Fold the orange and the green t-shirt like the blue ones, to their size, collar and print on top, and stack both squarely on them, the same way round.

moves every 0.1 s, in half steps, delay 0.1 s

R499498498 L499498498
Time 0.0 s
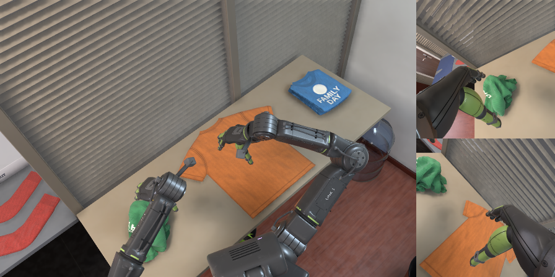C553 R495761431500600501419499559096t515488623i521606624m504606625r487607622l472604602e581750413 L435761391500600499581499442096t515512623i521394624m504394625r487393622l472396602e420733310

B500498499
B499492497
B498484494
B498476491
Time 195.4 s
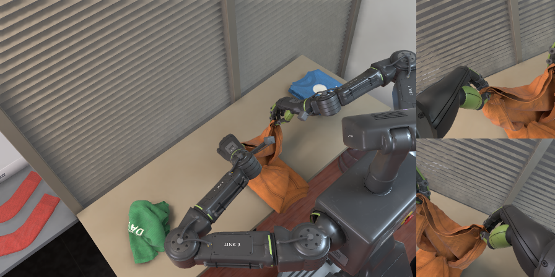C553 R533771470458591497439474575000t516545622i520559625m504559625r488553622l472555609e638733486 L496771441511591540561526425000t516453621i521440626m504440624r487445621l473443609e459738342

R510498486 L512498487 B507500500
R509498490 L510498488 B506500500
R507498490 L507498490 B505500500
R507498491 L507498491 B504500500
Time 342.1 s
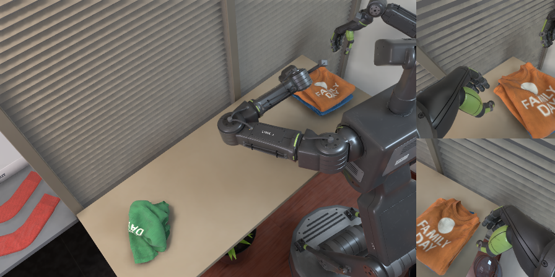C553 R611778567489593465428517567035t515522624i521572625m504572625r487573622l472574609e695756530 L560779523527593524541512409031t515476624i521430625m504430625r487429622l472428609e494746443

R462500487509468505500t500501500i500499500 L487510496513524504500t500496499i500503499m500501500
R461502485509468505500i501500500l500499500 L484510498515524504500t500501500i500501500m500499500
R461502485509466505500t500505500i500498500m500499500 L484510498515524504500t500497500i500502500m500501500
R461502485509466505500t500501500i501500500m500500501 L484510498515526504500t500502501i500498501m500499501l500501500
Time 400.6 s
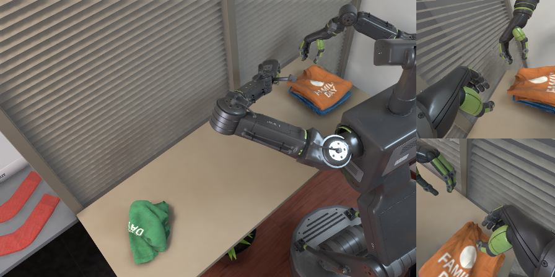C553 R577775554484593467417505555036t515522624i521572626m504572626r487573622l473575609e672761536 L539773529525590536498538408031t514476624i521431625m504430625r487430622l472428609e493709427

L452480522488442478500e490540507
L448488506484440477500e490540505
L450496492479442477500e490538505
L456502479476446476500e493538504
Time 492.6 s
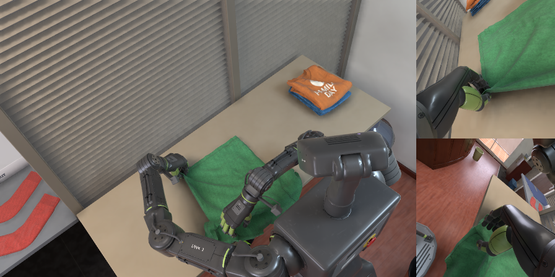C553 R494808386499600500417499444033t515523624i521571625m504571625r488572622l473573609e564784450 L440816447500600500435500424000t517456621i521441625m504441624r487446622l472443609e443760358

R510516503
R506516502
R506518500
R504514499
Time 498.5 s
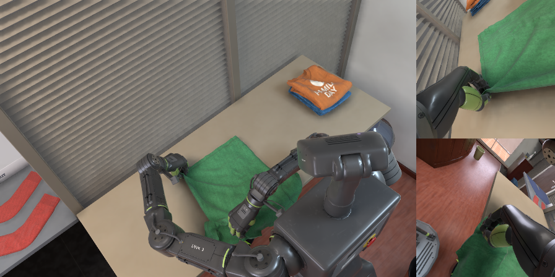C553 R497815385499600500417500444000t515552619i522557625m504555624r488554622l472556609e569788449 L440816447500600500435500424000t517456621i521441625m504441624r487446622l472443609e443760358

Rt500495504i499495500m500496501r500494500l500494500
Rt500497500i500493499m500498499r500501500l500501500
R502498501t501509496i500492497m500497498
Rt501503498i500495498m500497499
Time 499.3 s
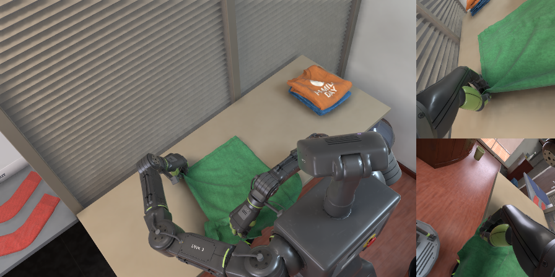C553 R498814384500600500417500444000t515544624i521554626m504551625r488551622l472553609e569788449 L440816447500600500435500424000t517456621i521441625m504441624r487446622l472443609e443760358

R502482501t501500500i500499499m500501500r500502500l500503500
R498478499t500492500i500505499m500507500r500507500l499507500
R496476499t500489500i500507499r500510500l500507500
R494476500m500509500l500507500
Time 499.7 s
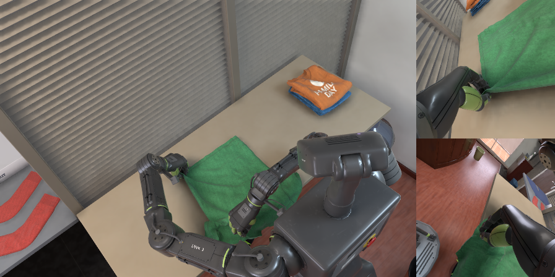C553 R497812384500600500417500444000t515543624i521554626m504551625r488552622l472555609e567787449 L440816447500600500435500424000t517456621i521441625m504441624r487446622l472443609e443760358

R489480501t500492500i500506500m500507500r500507500l500507500
R480486498t500493500i500506500m500508500r500506500l500507500
R466490495r500505500l500506500
R454490493t500495500i500506500m500506500r500505500l500506500
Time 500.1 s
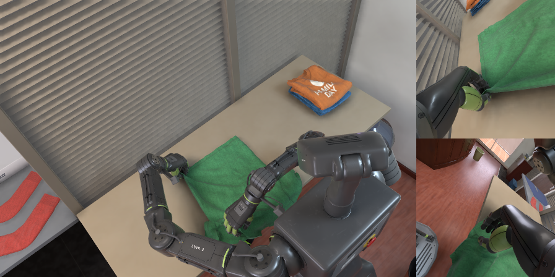C553 R494807385500600500417500444017t515530624i521563625m504563625r488564622l472565609e564784449 L440816447500600500435500424000t517456621i521441625m504441624r487446622l472443609e443760358

R444490492
R442492492t500495500i500505500m500505500r500505500l500505500
R445494490
R452496493t500496500i500503500m500503500r500504500l500503500
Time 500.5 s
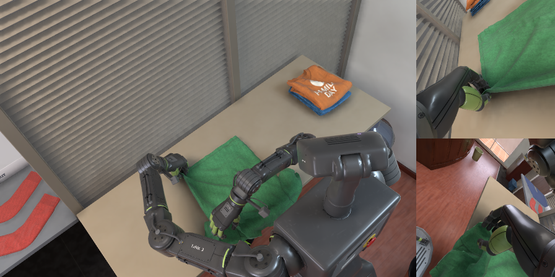C553 R484806383500600500417500444028t515526624i521569625m504569625r488569622l472571609e555782445 L440816447500600500435500424000t517456621i521441625m504441624r487446622l472443609e443760358

R464500494
R476506497
R484516498
R488522499
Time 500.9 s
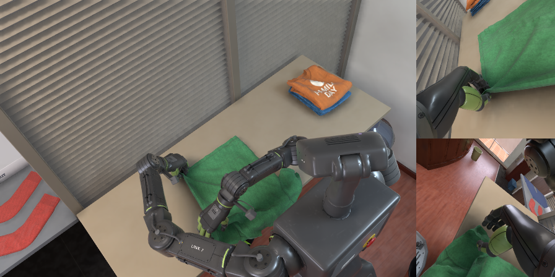C553 R473806382500600500417500444035t514522624i521572625m504572625r487573622l472575609e549780441 L440816447500600500435500424000t517456621i521441625m504441624r487446622l472443609e443760358

R492524498
R496522499
R500516500
R502508501
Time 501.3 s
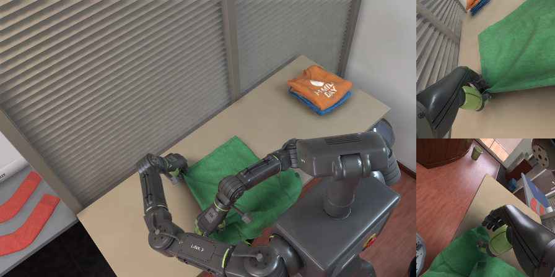C553 R471811382500600500417500444036t514521624i521572625m504572625r487573622l472575609e549782440 L440816447500600500435500424000t517456621i521441625m504441624r487446622l472443609e443760358

hold
hold
R502498499
R502504499
R502510499
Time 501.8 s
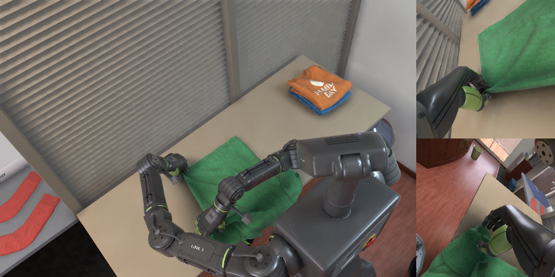C553 R471813382500600500417500444036t514521624i521572625m504572625r487573622l472575609e549783440 L440816447500600500435500424000t517456621i521441625m504441624r487446622l472443609e443760358

R504514499
R504514499
R502512501
R502512501
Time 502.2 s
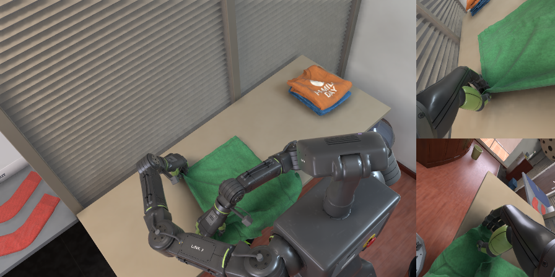C553 R471816382500600500417500444036t514521624i521572625m504572625r487573622l472575609e550784439 L440816447500600500435500424000t517456621i521441625m504441624r487446622l472443609e443760358

R502510501
R502508501
Rt501500501
R504506499i500501501
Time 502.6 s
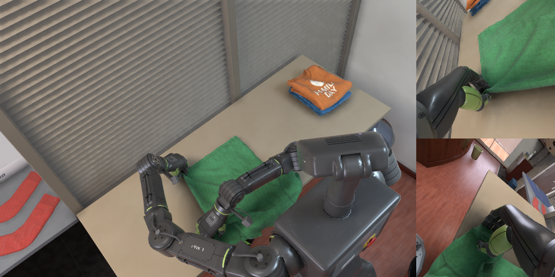C553 R470817382499600500417499444036t515521624i521572625m504572625r487573622l472575609e550785439 L440816447500600500435500424000t517456621i521441625m504441624r487446622l472443609e443760358

hold
R504506501t501502500i500498500m500498500r500497500l500498500
Rt501505499r500493500l500494500
R504504501t501511498i500495499m500497499
Rt501514497i500494499m500497499
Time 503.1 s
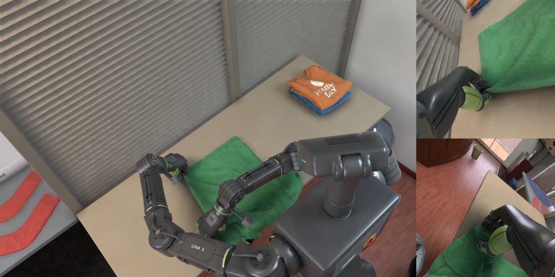C553 R470817382500600500417500444034t515522624i521571625m504571625r487570622l472572610e550784439 L440816447500600500435500424000t517456621i521441625m504441624r487446622l472443609e443760359

R502504499t501513497i500494499m500497499l500498500
Rt501513496i500492498m500496499r500498500l500498500
Rt501508498m500496500r500497500l500497500
R506504502t500503500i500496500
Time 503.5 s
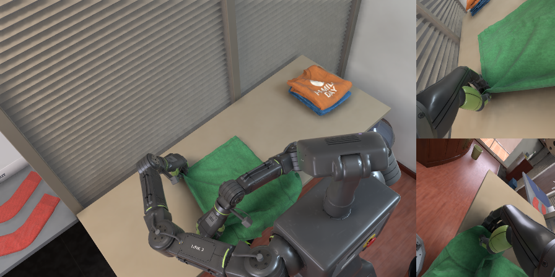C553 R470818382499600500417499444014t516537621i521565624m504567624r487566622l472568610e550785439 L440816447500600500435500424000t517456621i521441625m504441624r487446622l472443609e443760358

Rt500498502i500499501r500497500l500497500
R504504501t499495502i500501501l500497500
Rt499495502r500497500l500497500
Rt499495502
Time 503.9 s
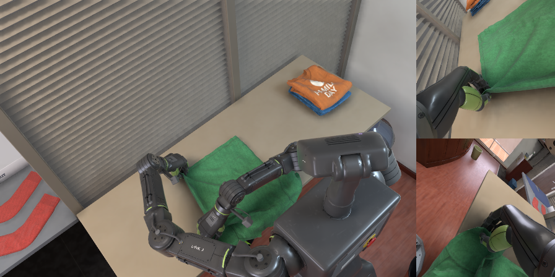C553 R470818382499600500417499444010t516538622i521562624m504564624r487562622l472564610e551785439 L440816447500600500435500424000t517456621i521441625m504441624r487446622l472443609e443760358

R504506501t500495502i500502501m500500501
Rl500499500
Rt500496501m500499500r500499500
Rt500501500i500499500m500498500l500499500
R506506502t500506498i500496499m500497499r500499500l500499500
Rt501514495i500492498m500495499
R504504501t502519492i500489496m500494498r500499500l500499500
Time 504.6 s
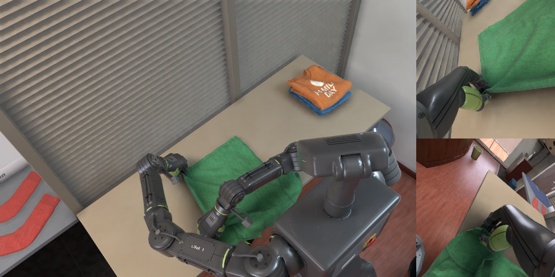C553 R470818382499600500417499444006t516540621i521560624m504562624r488559622l473561610e551785439 L440816447500600500435500424000t517456621i521441625m504441624r487446622l472443609e443760359

R504504501t502516493i500490497m500494498r500498500l500499500
Rt502515493i499489496l500498500
Rt502516493m501496499r500498500l500498500
R504506499i499488496l500498500
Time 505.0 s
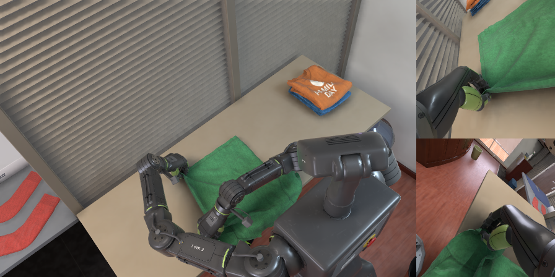C553 R470818382499600500417499444000t516545620i521559624m504557623r488558622l473560610e551785439 L440816447500600500435500424000t517456621i521441625m504441624r487446622l472443609e443760359

Rm500496499r500498500l500498500
Rt502517492i500487496m500495499
R504504501r500498500
Ri499486495l500499500
Rt502518491m500495498r500498500l500498500
hold
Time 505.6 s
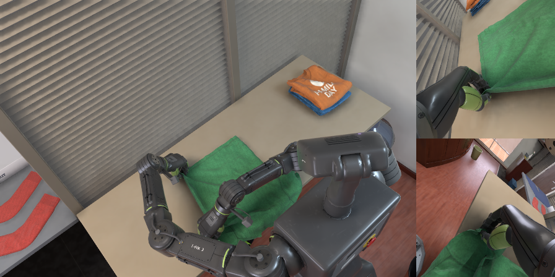C553 R470818382499600500417499444000t516545621i521558624m504556624r487555622l473557610e551785439 L440816447500600500435500424000t517456621i521441625m504441624r487446622l472443609e443760359

R504506501i500485495
hold
Rt503519491m501495498
R506504500m501495498r500499500l500499500 L502494499
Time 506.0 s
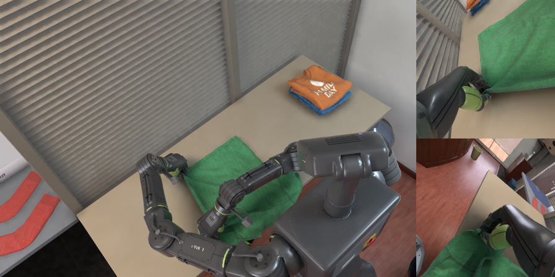C553 R470818382499600500417499444000t516545621i522557625m504555624r488554622l473556609e551785439 L440816447500600500435500424000t517456621i521441625m504441624r487446622l472443609e443760358

R508502500500500500500t502520491 L504492499499500502500
R508496500i498485494m500494497 L504490499497500503500
R510488501499500502500l500499500 L506490500496500505500
R512478503497500503500t502520490i498484494r500499500 L508490502494502507500
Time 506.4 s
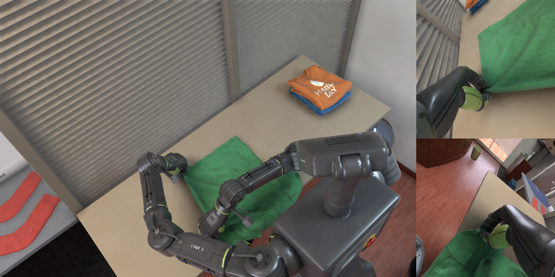C553 R471817382499600499417499444000t516545621i522558625m504555624r487553622l473555610e551785439 L440815446499600499435498424000t517456622i521441625m504441624r487446622l472443609e442760359

R513470504495500505500 L507488504494502507500
R517468507495500505500 L509486505493500509500
R520468510496500505500 L512486503491502510500
R522468510496500507500 L513486506491502510500
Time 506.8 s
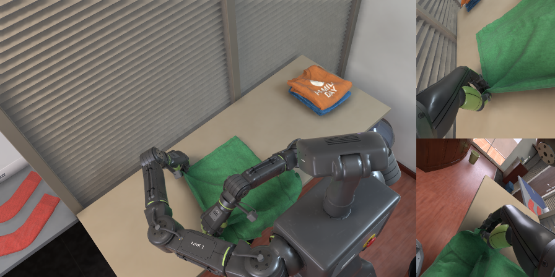C553 R473811383495600496417494444000t516545622i521558625m504555624r487552622l473554610e554785442 L441813447493600494435491425000t517456622i521441625m504441624r487446622l472443609e443757360

R526470512494500507500 L514488508491502510500
R527474514494500507500 L517490507491502510500m500507498
R529474516494500507500 L516490509490502512500
R532476520493500509500 L518492509490500512500t502479490l500501500
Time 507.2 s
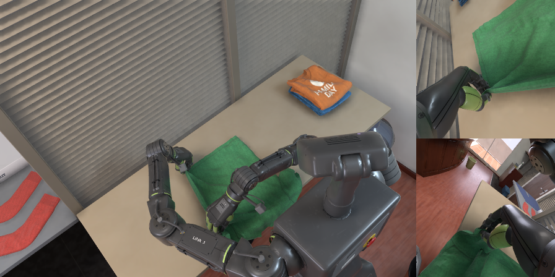C553 R478806386490599492418487445000t516545622i521558625m504555624r487552622l473554610e559785446 L443811448485598488434481427000t517456622i521441625m504442624r487446622l472443609e444754364

R536476521491500508500 L520490512490500512500i499516494
R539480524491500508500 L523492513490502512500m500507497
R540484526493500509500 L523494513491502510500
R538488526494500507500 L521494512491502510500r500501500
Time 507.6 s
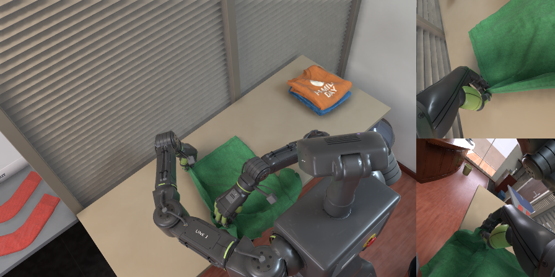C553 R484801390484598487419480446000t516545622i521558625m504555624r487552622l473554610e568786450 L446810451477596482436471429000t517456622i522441625m504442625r487446622l472444609e447752370

R537492523494500507500 L520496512491502510500
R533498522494500507500 L518498511491500510500t502478489
R531502521494500507500 L518498509491500510500
R531504521496500507500 L518500509493500509500
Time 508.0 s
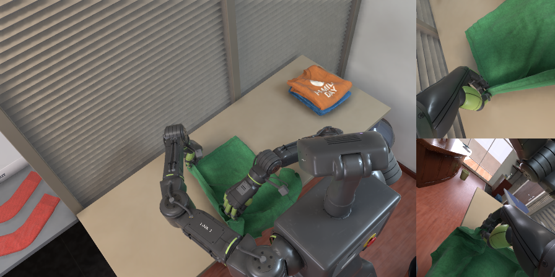C553 R492800395479596483420473447000t516546622i521558625m504555624r487552622l473554610e581787454 L450809453470592475438462432000t517456622i522441625m504442625r487447622l472444609e452750376

R532508520496500505500 L516502509493500509500
R531512521495500505500 L516504509493502509500
R529512521494500507500 L516504509493502509500
R529516521494500507500 L514506508493500509500
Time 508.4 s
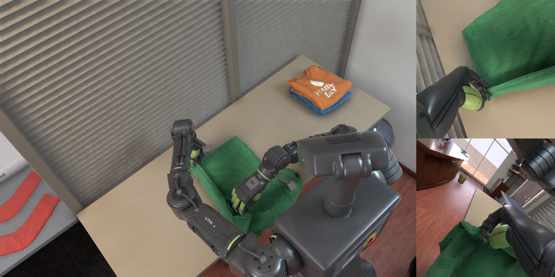C553 R499802400474594479421466448000t516546622i521558625m504555624r487552622l473554610e593787456 L453810456463588470440453435000t517456622i522441625m504442625r487447622l472444609e456749381

R528520518496500505500 L515506506491500508500
R526522518496500505500 L515506506493502509500
R523522515495500505500 L513506506494502507500
R517520513497500503500 L510506503495500505500
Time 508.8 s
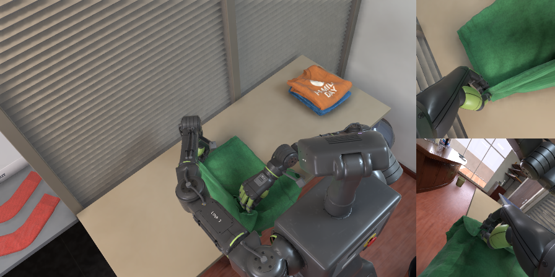C553 R505806404470592476423462449000t516546622i521558625m504555624r487552622l473554610e605786455 L456811458458584466443447438000t517456622i522441625m504442625r487447622l472444609e462749386

R514516508497500503500 L508506500496500505500
R509510505 L504502499
R506506502i499483493 L501500498499500502500
R502502499 L501500498
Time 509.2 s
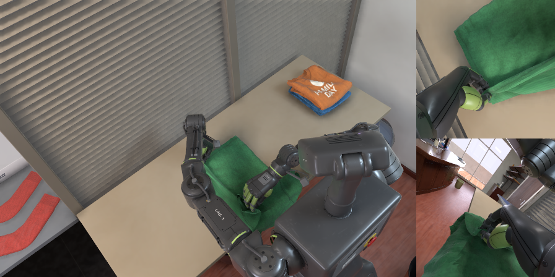C553 R508810407468591474424458450000t516546622i521558625m504555624r487552622l473554610e611786455 L457813459455582464445443439000t517456622i522441625m504442625r487447622l472444609e466749389

hold
Rm500494498l500499500 L501498496
hold
Rr500499500
Rt502520490m501495498
R499498496 L499496496
R497498495 L498496493
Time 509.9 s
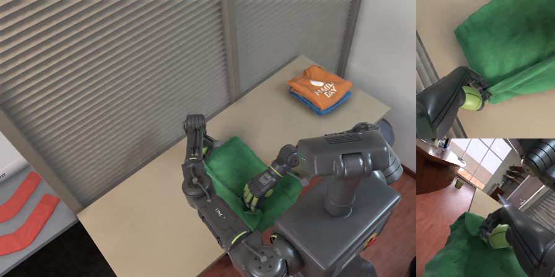C553 R508810407468591474424459450000t517546622i523558625m504553624r487551622l473553610e612786455 L457813459455582464445443439000t517456622i522441625m504442625r487447622l472444609e467749390

R497498495
R497498495
hold
hold
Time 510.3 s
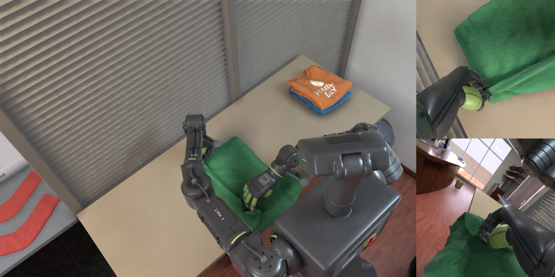C553 R508810407468591474424459450000t517546622i523558625m504553624r487551622l473553609e611786455 L457813458455582464445443439000t517456622i522441625m504442625r487447622l472444609e466749389

R502498499499500502500
R504500499 L502500499498500501500
R506502500 L506500500
R508502502499500502500 L510500501497500503500
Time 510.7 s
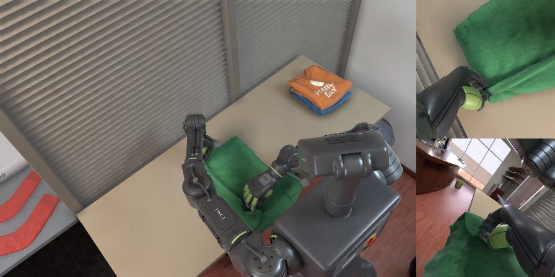C553 R508810407467591474424458450000t517546622i523558625m504553624r487551622l473553609e612786454 L457813459455581463445442440000t517456622i522441625m504442625r487447622l472444609e467749390

R509504505 L510500503496500505500
R513506506498500501500 L513502506496500505500
R513506506497500503500 L513502506496500505500
R513506506497500503500 L513502504
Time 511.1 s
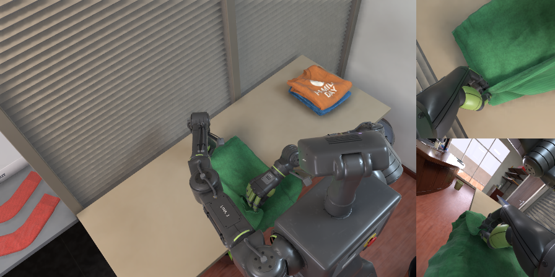C553 R511812408466590472425456451000t517546622i523558625m504554624r487551622l473553609e615785454 L460814460452579461447439441000t517456622i522441625m504442625r487447622l472444609e472749393

R511504505 L510502503497500503500
R507504504499500502500 L508502500497500503500
R506502502 L506500500499500504500
R504500499 L502498499
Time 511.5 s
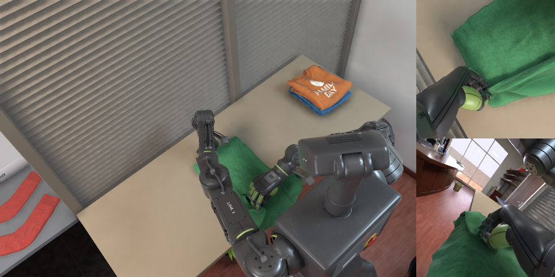C553 R513813410464589471426454451000t517546622i523558625m504554624r487551622l473553609e619784454 L462814462451577459448436443000t517456622i522441625m504442625r487447622l472444609e479750396

R501498496500500500500
hold
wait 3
L502496494
R501498498 Lm501507497
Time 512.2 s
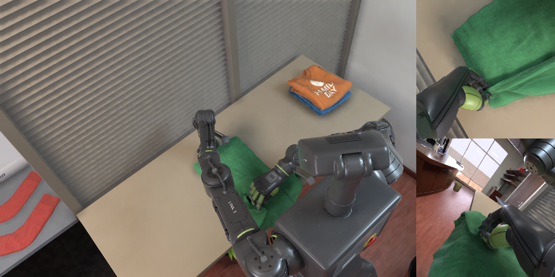C553 R513813410464589471426454451000t517546622i523558625m504554624r487551622l473553609e620784454 L462815462450576459449436443000t517456622i522441625m504442625r487447622l472444609e481750397

R501496498t500514494i497487495m500497498r500502500l499502500 L502494494501500498500t501485494i499513496m501506498r500499500l500499500
Rt499498500i498496498m500503500r500507500l499507500 L503492497t499500500i499504499m501500500r500494500l500495500
R502494499t498488503i499502500m500507501l500507500 L503492497503500497500t498510502i499498500m500497501r500492500l500494500
R504494501t499485503i500504500m500508501r500507499l500507500 L505492497503500497500t498513502i499496500m500495500r500492500l500494500
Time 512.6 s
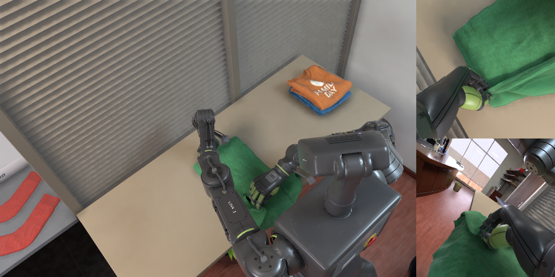C553 R513813410464589471426454451000t516544622i521558625m504556624r487555622l472557609e620783454 L462814463451577459448436443002t517458623i521441626m504441625r487443622l472441609e481749397

R504494501t499483502i500508500m500509501r500508499l500507500 L505490497505500495500t498516502i500493500m500493500r500493500l500493500
R504494501502500499500t500492500i500505500m500505500r500507500l500507500 L507488498506500493500t500508501i500495500m500496500l500494500
R506494502503500497500t500494500i500506500m500506500r500508501l500508500 L507490498507500491500t500506500i500494500m500495500r500494500l500493500
R508494502504500495500t500496500i500505500m500505500r500506500l500507500 L508490500507500491500m500496500r500495500l500495500
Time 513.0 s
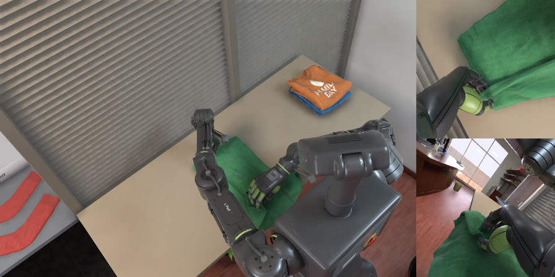C553 R514812411464589472426454451021t515528624i521564625m504565625r487563621l472565610e621782454 L463812463453580462446440441022t515472625i521435625m504435625r487436622l472434609e476749395

R509494505504500495500t500495500i500506500m500505500r500506500l500506500 L510490501509500492500t500505500i500495500m500494500r500494500l500494500
R509494505505500495500m500504500r500504500 L510486501509500490500
R512492508506500493500m500502500 L513482499510500488500e477492487
R516488511506500493500t500498500m500501500r500502500l500501500 L515478500512500487500i500498500r500499500e475490487
